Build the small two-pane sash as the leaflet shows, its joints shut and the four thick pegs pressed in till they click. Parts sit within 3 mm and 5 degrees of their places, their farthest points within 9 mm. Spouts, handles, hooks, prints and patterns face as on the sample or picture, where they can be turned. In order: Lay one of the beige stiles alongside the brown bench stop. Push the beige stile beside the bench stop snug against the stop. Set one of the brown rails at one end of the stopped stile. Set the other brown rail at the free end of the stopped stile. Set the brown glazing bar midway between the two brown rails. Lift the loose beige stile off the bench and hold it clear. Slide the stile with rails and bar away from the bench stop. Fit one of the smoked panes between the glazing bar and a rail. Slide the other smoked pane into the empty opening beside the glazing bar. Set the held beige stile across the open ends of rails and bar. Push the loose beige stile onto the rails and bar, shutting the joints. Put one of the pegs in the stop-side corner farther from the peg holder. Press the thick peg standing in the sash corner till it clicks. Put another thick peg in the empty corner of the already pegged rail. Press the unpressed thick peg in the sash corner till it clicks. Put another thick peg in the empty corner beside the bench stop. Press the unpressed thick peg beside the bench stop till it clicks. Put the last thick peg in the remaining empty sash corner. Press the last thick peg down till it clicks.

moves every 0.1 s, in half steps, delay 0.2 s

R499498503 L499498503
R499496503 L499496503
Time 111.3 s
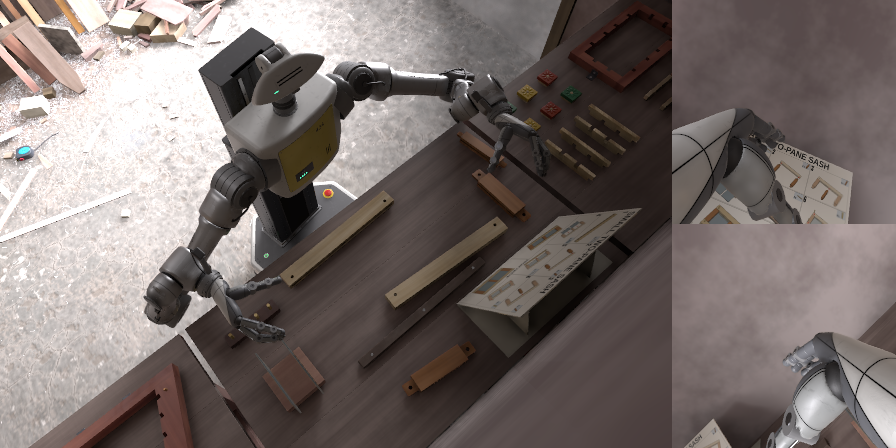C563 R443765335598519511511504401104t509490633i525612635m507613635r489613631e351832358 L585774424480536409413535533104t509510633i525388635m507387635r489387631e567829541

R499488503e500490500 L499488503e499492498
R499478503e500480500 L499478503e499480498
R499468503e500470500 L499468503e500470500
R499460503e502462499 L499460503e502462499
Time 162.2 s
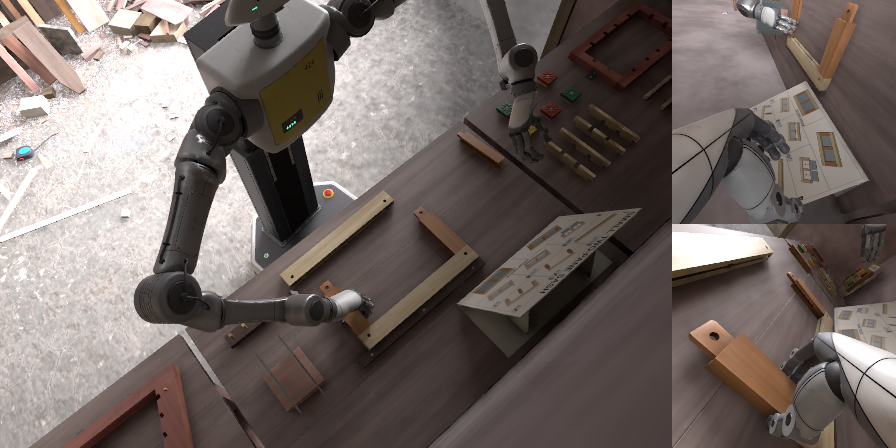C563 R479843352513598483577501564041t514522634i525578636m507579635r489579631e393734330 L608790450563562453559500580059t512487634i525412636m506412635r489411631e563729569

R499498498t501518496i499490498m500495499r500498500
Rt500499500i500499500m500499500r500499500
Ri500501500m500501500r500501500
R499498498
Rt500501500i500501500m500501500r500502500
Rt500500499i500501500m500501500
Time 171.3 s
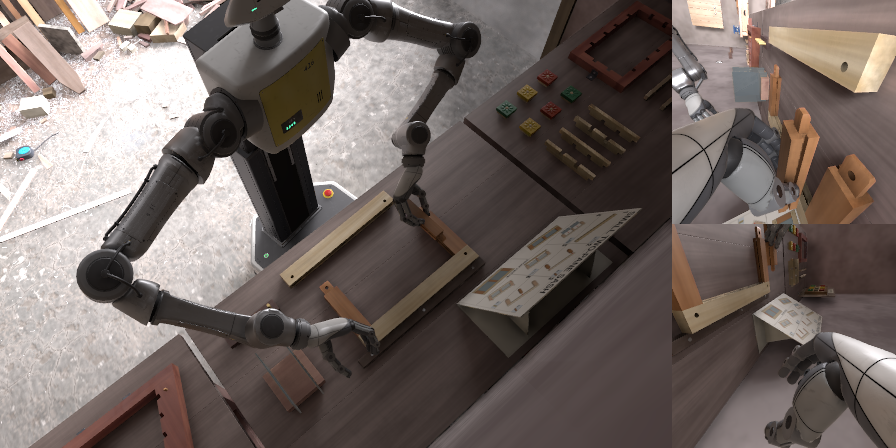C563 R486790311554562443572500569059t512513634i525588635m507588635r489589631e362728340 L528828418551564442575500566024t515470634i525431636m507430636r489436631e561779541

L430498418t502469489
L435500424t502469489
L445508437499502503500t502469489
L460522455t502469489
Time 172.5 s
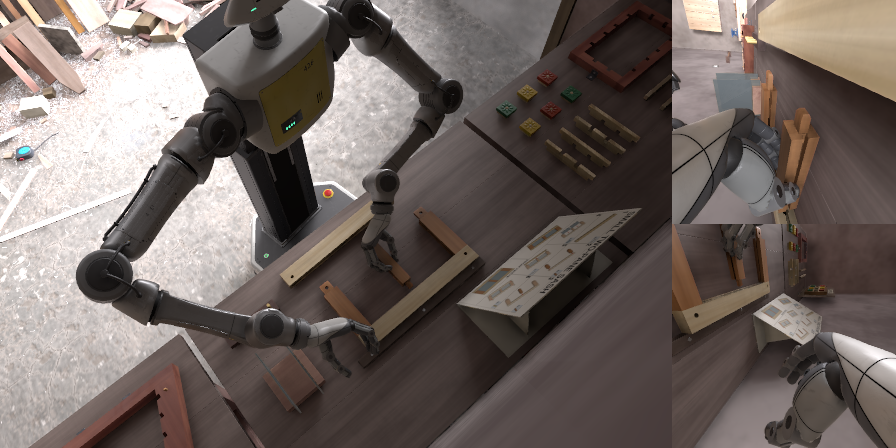C563 R485790311554562443572500569059t512513634i525588635m507588635r489589631e362728340 L506842391549564441577500564024t515471634i525431635m507430635r489436631e548800508

Lt503469489
Lt503469489
Lt503469489
Lt503469489
L502496504t503469489
Lt503469489
Lt503469489
Lt503469489
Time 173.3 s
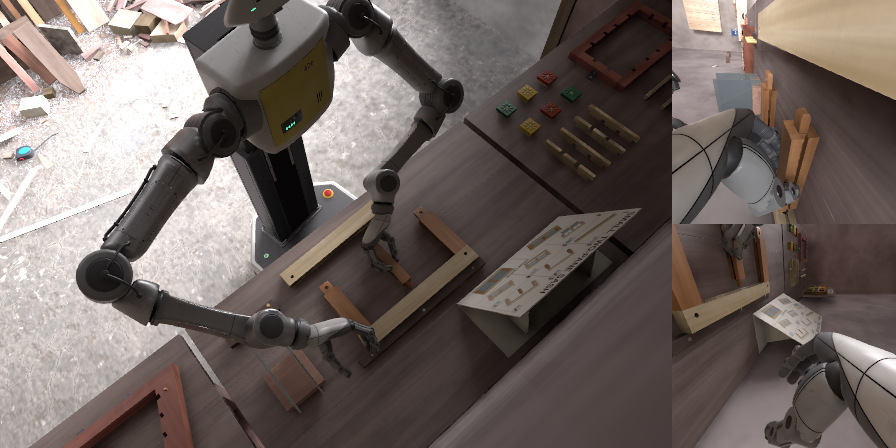C563 R485790311554562443572500569059t512513634i525588635m507588635r489589631e362728340 L506842391549564441577500564024t515471634i525431635m507430635r489436631e548799508

Lt503469489
L501500497498500501500t503469489
L504502494496500502500t503469489
L507504490t503469489
L510502489496500502500t503469489
L511500486t503469489
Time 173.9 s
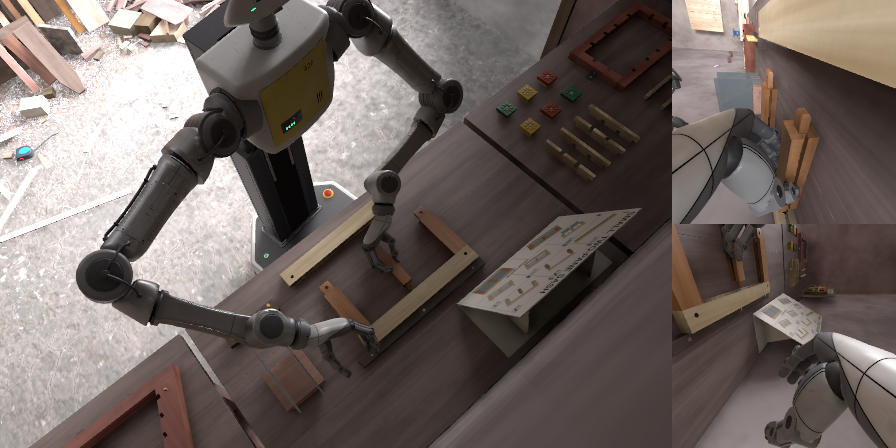C563 R485790311554562443572500569059t512513634i525588635m507588635r489589631e362728340 L507843390548564440577502564024t515471634i525431635m507430635r489436631e548800508

L511498486t503469489
L517498484t503469489
L523498479t503469489
L524500476t503469489
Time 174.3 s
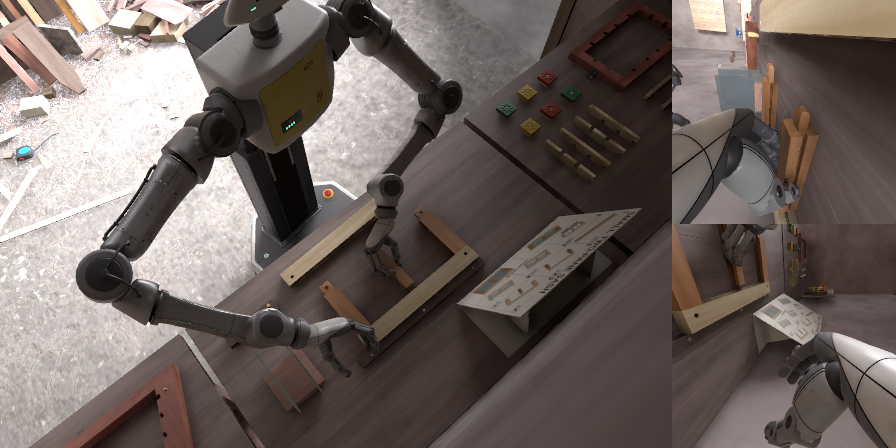C563 R485790311555562443572500569059t512513634i525588635m507588635r489589631e362728340 L508843387548564439577503564024t515470634i525431635m507430635r489436631e548800507

L522500477t503468488m499511496
L519500483t503468488
Lt503468488
Lt503469488
